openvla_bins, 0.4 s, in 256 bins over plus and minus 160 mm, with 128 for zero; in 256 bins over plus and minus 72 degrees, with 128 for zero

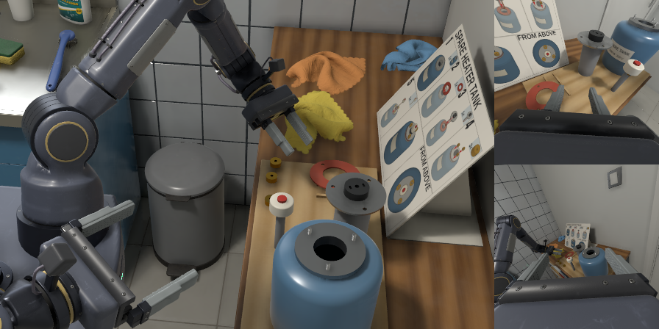R -109 94 799, 70 -35 63, 67 64 -39, 110. L 103 -43 1399, 58 80 -16, -72 40 -57, 48. Base. Camera 1773, 2 -75 -66

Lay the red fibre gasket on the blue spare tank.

128 128 128 128 128 128 255 157 150 165 132 125 133 111 128 128 128
